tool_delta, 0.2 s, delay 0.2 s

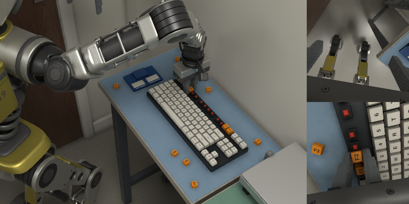R 123 997 946, 0 100 0, -85 0 -53, 18. L -230 818 1163, 0 100 0, 87 0 -50, 110. Base. Camera 1025, 0 75 66, 100 0 0

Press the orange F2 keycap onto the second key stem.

R498500515500500500499 L502501501500500500500 B500500500
